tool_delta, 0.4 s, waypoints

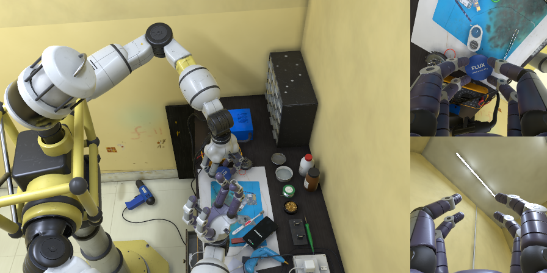R -31 987 634, 0 -100 0, -71 0 -70, 90, tips 29 -58 235, 29 58 234, -29 58 235, -29 -58 234. L 0 1444 1061, 1 100 0, -83 0 -56, 46, tips 30 35 234, 29 -38 235, -29 -36 234, -29 38 235. Camera 1488, -4 75 66, 100 6 0

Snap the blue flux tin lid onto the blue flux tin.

R500500500500500500501t500500500i500500500m500500500r500500500 L500500502500500500521t500512501i500492500m500490501r500508500
